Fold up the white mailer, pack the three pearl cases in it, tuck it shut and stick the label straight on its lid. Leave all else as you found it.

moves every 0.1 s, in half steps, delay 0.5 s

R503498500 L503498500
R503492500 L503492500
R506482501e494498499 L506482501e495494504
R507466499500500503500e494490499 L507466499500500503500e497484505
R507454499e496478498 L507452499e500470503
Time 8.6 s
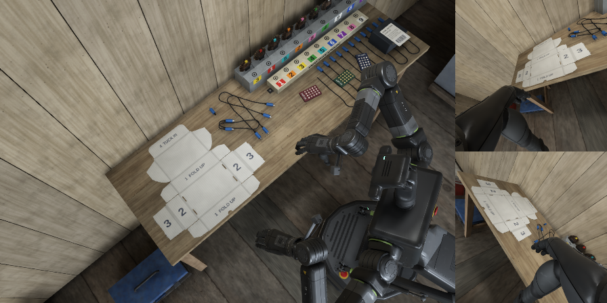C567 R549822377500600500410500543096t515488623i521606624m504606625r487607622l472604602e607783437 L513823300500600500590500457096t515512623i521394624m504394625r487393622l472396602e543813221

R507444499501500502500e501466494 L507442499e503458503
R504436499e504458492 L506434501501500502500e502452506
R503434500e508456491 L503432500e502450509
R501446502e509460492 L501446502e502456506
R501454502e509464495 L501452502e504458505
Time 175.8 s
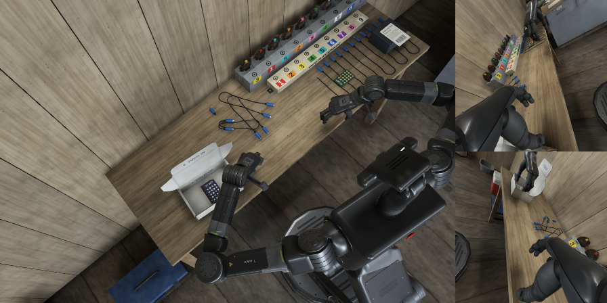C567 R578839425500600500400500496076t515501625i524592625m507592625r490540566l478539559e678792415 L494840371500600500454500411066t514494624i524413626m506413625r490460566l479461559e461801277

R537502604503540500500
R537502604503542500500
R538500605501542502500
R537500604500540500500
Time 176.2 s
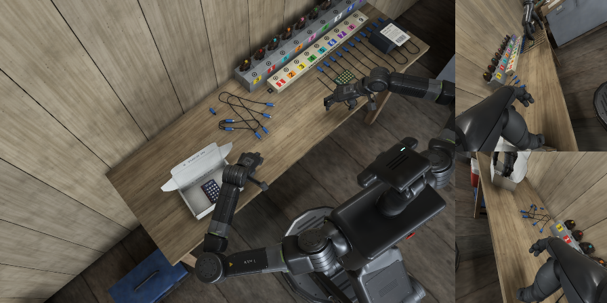C567 R584840441500600499401500516076t515501625i524592625m507592625r490540566l478539559e681791413 L494840371500600500454500411066t514494624i524413626m506413625r490460566l479461559e461801277

R537500604502540499500e477498516
R537502604502540499500
R536510602502540499500
R534524593502536499500
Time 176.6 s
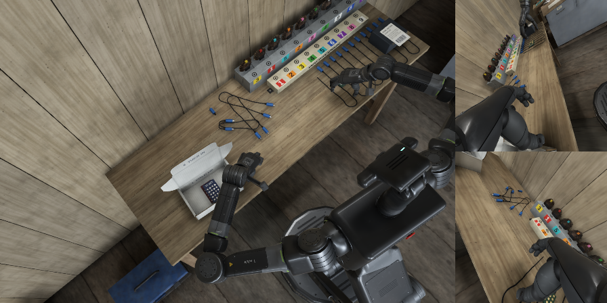C567 R591841461500600500409500542076t515501625i524592625m507592625r490540566l478539559e681791413 L494840371500600500454500411066t514494624i524413626m506413625r490460566l479461559e461801276

R524554568502526499500
R513576536503514500500
R506566511
hold
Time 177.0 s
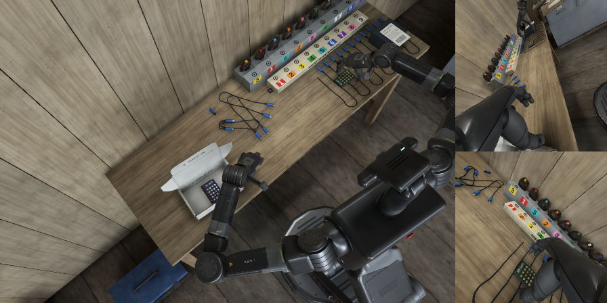C567 R599841481500600499423500564076t515501625i524592625m507592625r490540566l478539559e677791416 L494840371500600500454500411066t514494624i524413626m506413625r490460566l479461559e461801276

hold
hold
hold
R499498498
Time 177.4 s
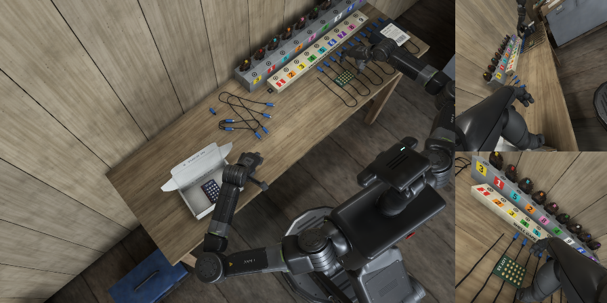C567 R603850495500600499436501577076t515501625i524592625m507592625r490540566l478539559e671795419 L494840371500600500454500411066t514494624i524413626m506413625r490460566l479461559e461801276

hold
R497498497
hold
hold
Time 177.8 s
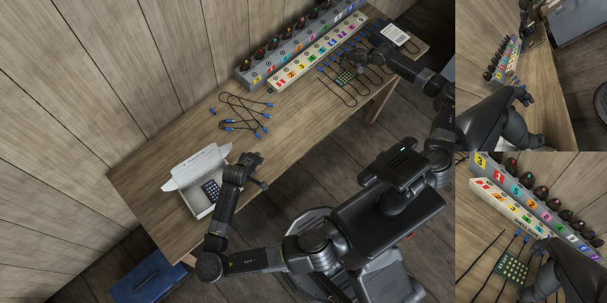C567 R604854495500600500436500577076t515501625i524592625m507592625r490540566l478539559e670797418 L494840371500600500454500411066t514494624i524413626m506413625r490460566l479461559e461801276

hold
R500522497t500502500i500497500m500497500
R503546497499502498500t500504500i500494500m500495500
R503560497m500495500
R502550499t500504500i500494500m500495500
R500534500t500504500i500495500m500495500
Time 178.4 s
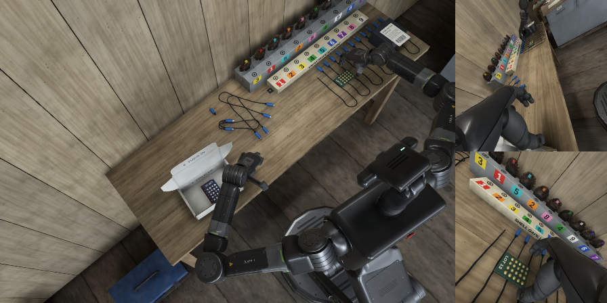C567 R603854495500600500436500577076t515501625i524592625m507592625r490540566l478539559e670797418 L494840371500600500454500411066t514494624i524413626m506413625r490460566l479461559e461801276

R500522497t500504500i500495500m500495500
Rt500504500i500495500m500495500
R500502497t500504500i500495500m500495500
Rt500504500i500495500m500495500
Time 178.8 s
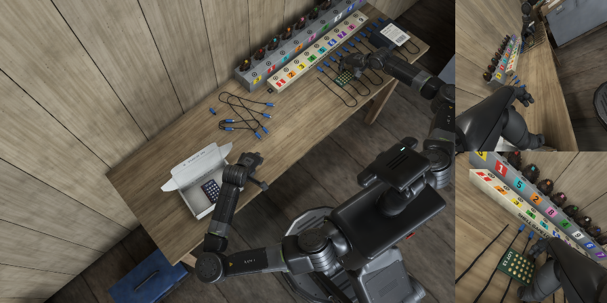C567 R604862495501600500437501578067t515505625i524587625m506588625r490540566l478539559e669799418 L494840371500600500454500411066t514494624i524413626m506413625r490460566l479461559e461801276

Rt500504500i500495500m500495500
Rt500499500i500495500m500495500
Rt500504500i500499500m500499500
Rt501513499i500496500m500496499r500501498l501500499
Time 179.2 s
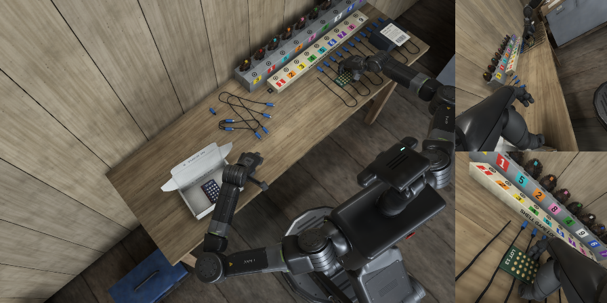C567 R604866495500600500437500578057t515509625i524581625m506582625r490540566l478539559e668801418 L494840371500600500454500411066t514494624i524413626m506413625r490460566l479461559e461801276

Rt502521497i499493499m500493498r500500497l501500497
Rt502521497i499491499m500491498r500500497
R502498499t501522496i499488498m499489497r500500497
R502492499m499488497r500500497l500500498
R502482499r500500497l500500498
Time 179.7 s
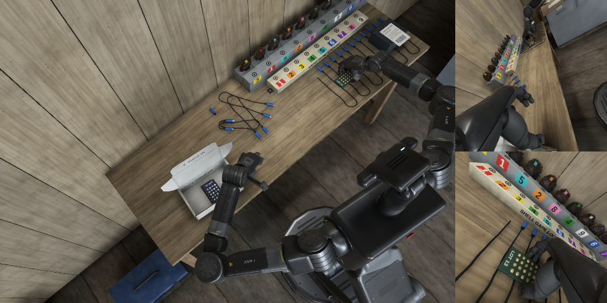C567 R604866495500600500437500578053t515510625i524577625m506578625r490540566l478539559e668802418 L494840371500600500454500411066t514494624i524413626m506413625r490460566l479461559e461801276

R500464500t501521497r500500497l500501498e507480502
R499446498
R499430498m500489498r500501498l500501498
R500426497
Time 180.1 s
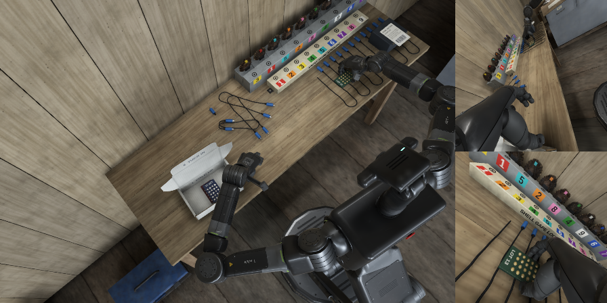C567 R604866495500600500437500578050t515513624i524578625m507578625r490540562l479539556e668802418 L494840371500600500454500411066t514494624i524413626m506413625r490460566l479461559e461801276

R502444499
Rr499501498l500501498
hold
hold
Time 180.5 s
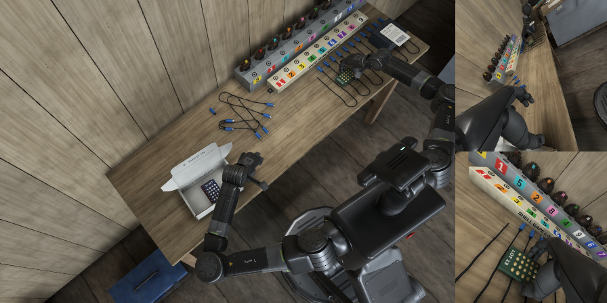C567 R604861495501600500437501578049t515513624i524577625m506578625r490540559l479540554e669799418 L494840371500600500454500411066t514494624i524413626m506413625r490460566l479461559e461801277

R479468474498486501500r500502499
R459442449500474503500
R441426427501464502500
R439438418500462500500
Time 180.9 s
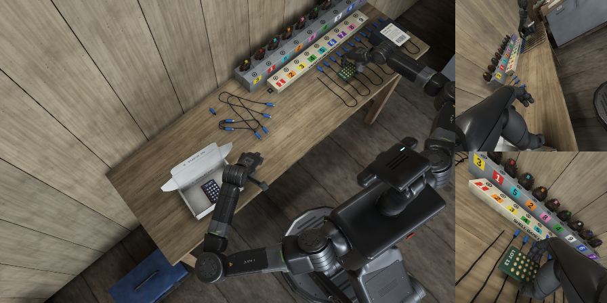C567 R604852495501600500437501578049t515513624i524577625m506578625r490541557l478541552e671795418 L494840371500600500454500411066t514494624i524413626m506413625r490460566l479461559e460801277

R434456415500458500500
R431474411500456500500e494494505
R430492410498454501500e488498507
R430496410498454501500
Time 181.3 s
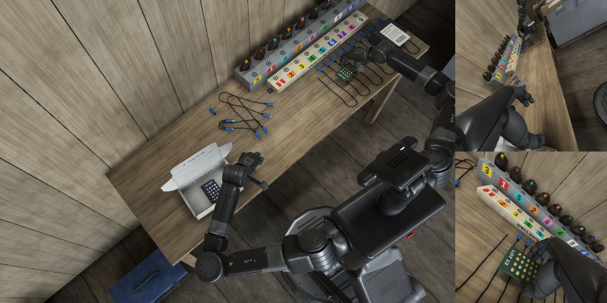C567 R600847491500600499431500573049t515513624i524577625m506577625r490543556l478542551e672794418 L494840371500600500454500411066t514494624i524413626m506413625r490460566l479461559e461801277

R430498410498454501500
R430500407500454500500
R432500409500454500500
R430500410500454500500
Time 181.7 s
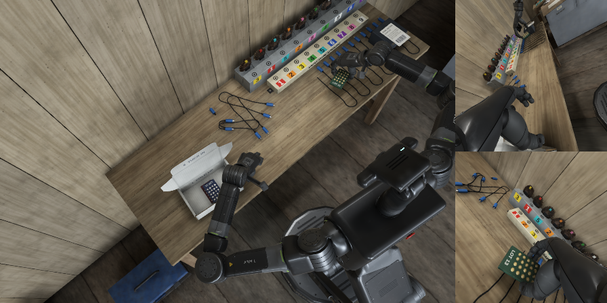C567 R589838476500600500415500553049t515513624i524577625m506577625r490543555l478542551e672793418 L494840371500600500454500411066t514494624i524413626m506413625r490460566l479461559e460801277

R430498410498456501500
R430498410498456501500
R432498409500456500500e441508516
R433500410500454500500e434508517
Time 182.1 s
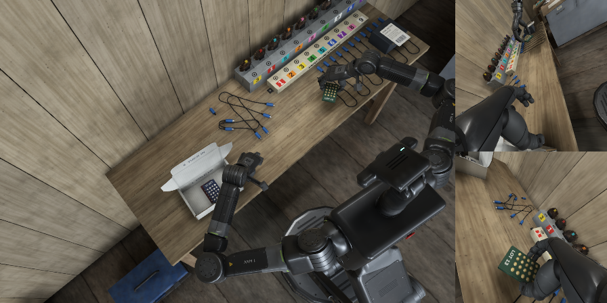C567 R575838459500600500403500525049t515513624i524577625m506577625r490543555l478542551e668794420 L494840371500600500454500411066t514494624i524413626m506413625r490460566l479461559e460801277

R430498410500454500500e430508515
R431500411498456501500e423514513
R430498410498456501500e418512510
R437500415500458500500
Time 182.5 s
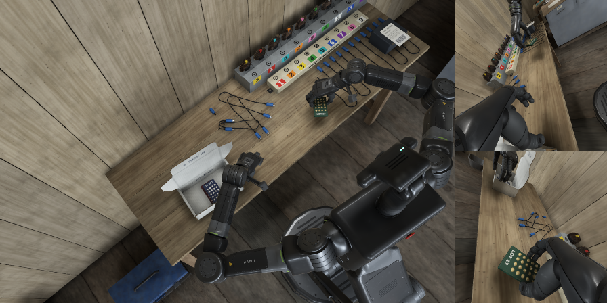C567 R562839443500600500400500496049t515513624i524577625m506577625r490543555l478542551e660797423 L493840371500600500454500411066t514494624i524413626m506413625r490460566l479461559e460801277

R458498441500472500500
hold
R500498497498498501500
hold
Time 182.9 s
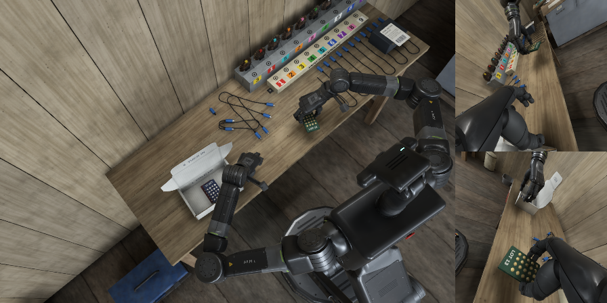C567 R549839426500600500406500467049t515513624i524577625m506577625r490543555l478542551e647798426 L493840371500600500454500411066t514494624i524413626m506413625r490460566l479461559e461801277

R503498500
hold
hold
hold
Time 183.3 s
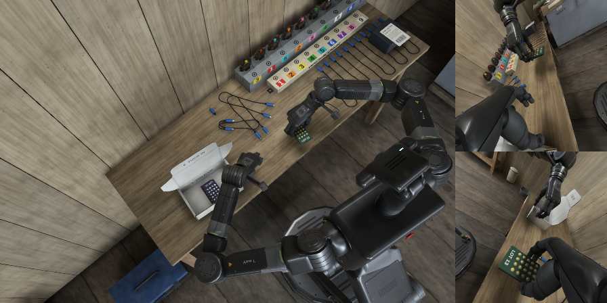C567 R539839415501600500414500449049t515513624i524577625m506577625r490543555l478542551e636800427 L493840371500600500454500411066t514494624i524413626m506413625r490460566l479461559e460801277

R506496498
hold
hold
hold
hold
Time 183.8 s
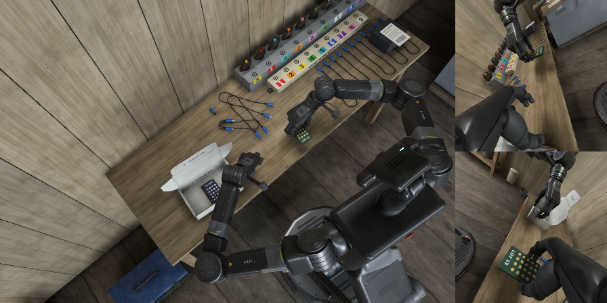C567 R540839415500600499414500449049t515513624i524577625m506577625r490543555l478542551e636800427 L493840371500600500454500411066t514494624i524413626m506413625r490460566l479461559e461801277

B500502500
B500509500
B499519501
B498529502
R494496492502500499500 B497539502
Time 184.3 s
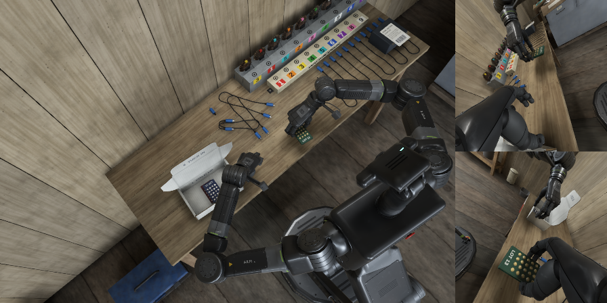C567 R540839415500600499414500449049t515513624i524577625m506577625r490543555l478542551e636800427 L493840371500600500454500411066t514494624i524413626m506413625r490460566l479461559e461801277

R495496494 B497547502
B497554503
B497559503
B496563503
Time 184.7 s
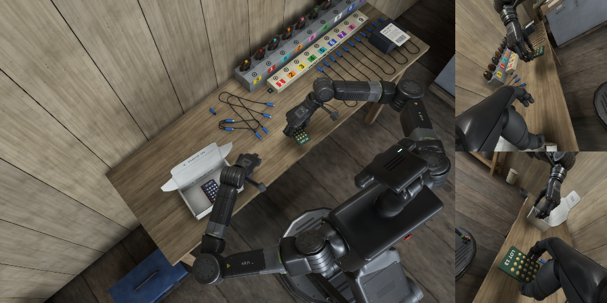C567 R537839413499600499414499449049t515513624i524577625m506577625r490543555l478542551e633800425 L490839369499600500454500411066t514494624i524413626m506413625r490460566l479461559e458801275

B496566503
B496566504
B496565504
Rt500522497m500489497 B496562504
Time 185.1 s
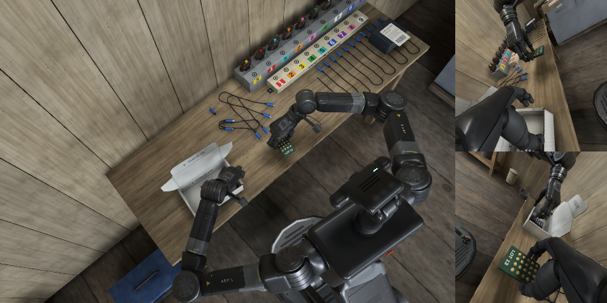C567 R519839400500600500414500448049t515513624i524577625m506577625r490543555l478542551e617800414 L473840356500600500455500411066t514494624i524413626m506413625r490460566l479461559e443801263

B497559503
B497552502
B497546502
B498537502
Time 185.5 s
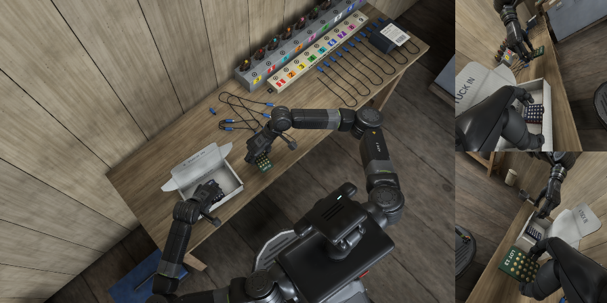C567 R497839383500600500415500448049t515513624i524577625m506577625r490543555l478542551e595800399 L451840339500600500456500410066t514494624i524413626m506413625r490460566l479461559e422801246

B499528502
B499519501
hold
hold
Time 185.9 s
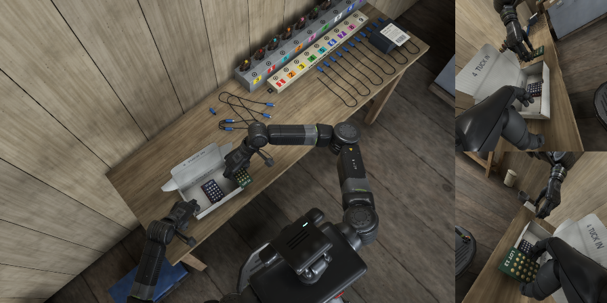C567 R477839368500600500415500447049t514513624i524577625m507577625r490543555l478542551e575800385 L431840324500600500456500410066t514494624i524413626m506413625r490460566l479461559e403801230

hold
Rt502522497
hold
hold
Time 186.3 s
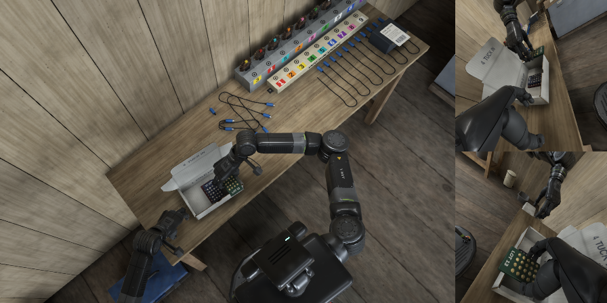C567 R468839362500600500415500447049t514513624i524577625m507577625r490543555l478542551e565800377 L423840317500600500457500410066t514494624i524413626m506413625r490460566l479461559e393801222

hold
hold
hold
R460506499500498500500
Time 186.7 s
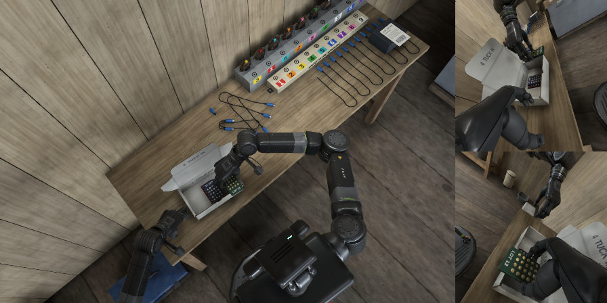C567 R469839362500600499415500447049t514513624i524577625m507577625r490543555l478542551e564800377 L424840317500600500457500410066t514494624i524413626m506413625r490460566l479461559e393801222

R418518497500496500500t503522497m499489497
R395534494501494502500
R408548497
R442568498501498502500
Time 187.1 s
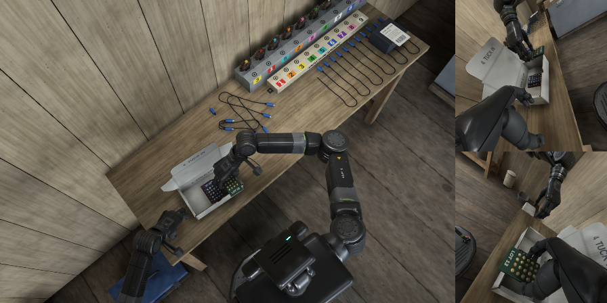C567 R468839362500600500415500447049t514513624i524577625m507577625r490543555l478542551e564800377 L423840317500600500457500410066t514494624i524413626m506413625r490460566l479461559e393801221

R473580499
R497568500
R503544500
R503520500
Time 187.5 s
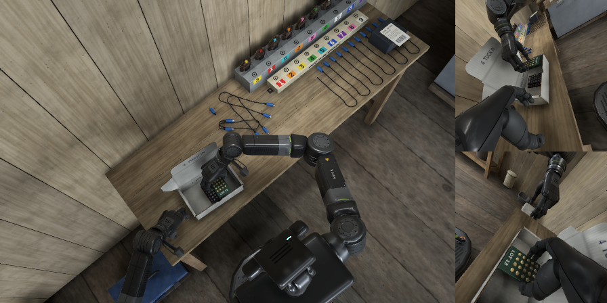C567 R454843362500600500417500444049t515512625i524577625m506577625r490543555l478542551e552802376 L423840317500600500457500410066t514494624i524413626m506413625r490460566l479461559e393801221

R502510499e497498500
R502504499
hold
R503498500
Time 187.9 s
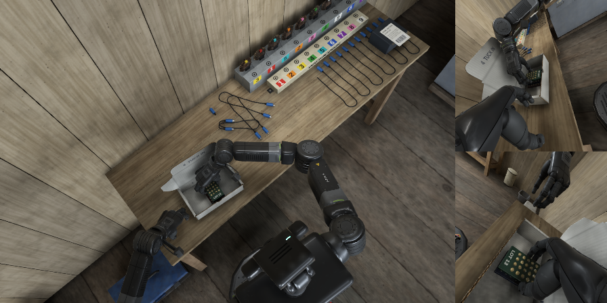C567 R448857362500600500417500444049t515512625i524577625m506577625r490543555l478542551e544808372 L423840317500600500457500410066t514494624i524413626m506413625r490460566l479461559e393801221

hold
hold
hold
Rt500522496
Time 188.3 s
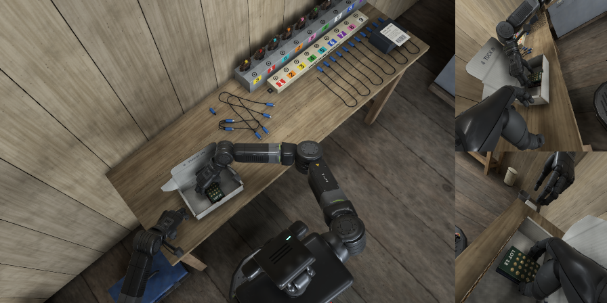C567 R448859362500600500417500444049t515512625i524577625m506577625r490543555l478542551e544809372 L423840317500600500457500410066t514494624i524413626m506413625r490460566l479461559e393801221

R503498500
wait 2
R503498500t501511499i499495499m500495499
Rt501500500i500500501m500499500
Rt500499500i500501500m500501500
Rt500499500i500501500m500502500
Rt500499500i500502500m500502500
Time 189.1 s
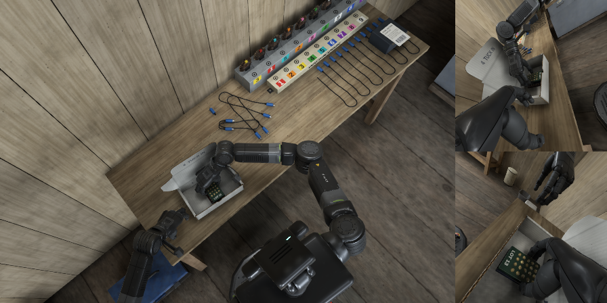C567 R448859362500600500417500444050t515512624i524577625m506577625r490543555l478542551e544809372 L423840317500600500457500410066t514494624i524413626m506413625r490460566l479461559e393801221

Rt500498500i500503500m500503500
Rt500494500i500508500m500507500r500498504l500499503
Rt500496500
Rt500499500i500504500r500498507l501498506
Rl500499504
R503484500r500500503l500500503
R503462500r500500502l500500502
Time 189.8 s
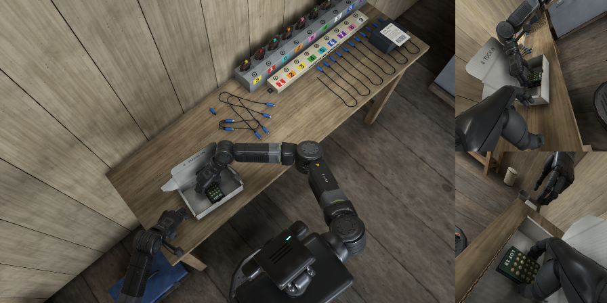C567 R448859362500600500417500444057t515509624i524581626m506581625r490543556l478542551e544809372 L423840317500600500457500410066t514494624i524413626m506413625r490460566l479461559e393801221

R503434500r500500502
R502420499r500500502
R503428500r500500502l501500501
R504458499
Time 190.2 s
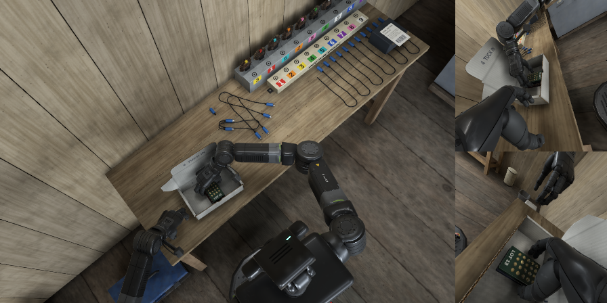C567 R448859362500600500417500444065t515507624i524586626m506586625r490541563l478540557e544809372 L423840317500600500457500410066t514494624i524413626m506413625r490460566l479461559e393801221

hold
Rl500499501
hold
R507494502499502498500t500503500i500498500m500497500 L504498502500498500500t501497500i500502500m500503500
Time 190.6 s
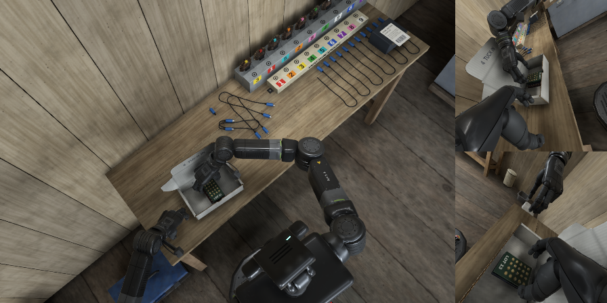C567 R448848362499600500417500444064t515507624i524586626m506586625r490541565l478540558e544805373 L423840317500600500457500410066t514494624i524413626m506413625r490460566l479461559e393801221

R534470516485522494500t500509500i500492500m500492500 L514498512501484494500t501491500i500508500m500508500
R563442534471544490500t500512500i500489500m500488500 L526498520501470489500t500488500i500512500m500512500
R584426548460560489500t500511500i500489500m500488500e596474523 L535498528502460483500t500488500i500512500m500512500
R589424549457564488500t500510500i500489500m500489500 L539500530502458483500t500490500i500511500m500511500
R580430549454562494500t500508500i500494500m500495500 L537500530502456483500t500492500i500506500m500505500
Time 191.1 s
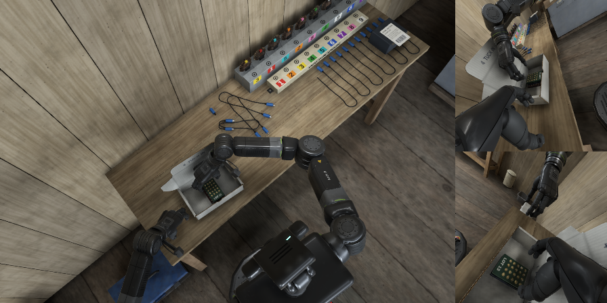C567 R449844362500600500417500444064t515507624i524586626m506586625r490541566l479539560e544803374 L423840317500600500457500410065t514494624i524413626m506413625r490460566l479461559e393801221

R572432548450562499500t500503500i500496500m500497500 L534500529502456483500t500498500i500504500m500504500
R562444548447560504500t500499500 L534500529502456483500m500501500
R553450547446558510500t501506499i500495499m500495499r500500499l500501499 L537500530502456483500t500496499i499504499m500504499r500500499
R546458545444556514500t501514497i499492498m500492498r500500497l501500497 L535500528502456483500t500498500i500501500m500501500r501500500
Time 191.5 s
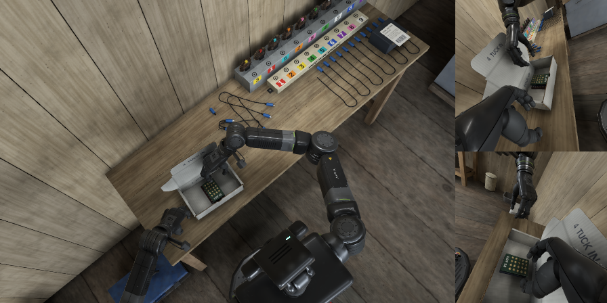C567 R460835367503598481405497469039t515519624i524574626m506573625r490541566l479539560e554800376 L428840321507600502475503403040t515481624i524426626m506426625r490460566l479461559e393803223

R542460543446556515500t500501500i500501500m500501500r500499500l501500500e585506478 L535500528502456483500t500495499i500502499m500503499r500500499
R539462543445556518500i500503501r500500501l500500501 L534502526502456483500t500500501i500498500m500499500r500500501
R530462540447556520500 L535504528500456484500t500501500
R509470539449554523500 L534508526500456484500
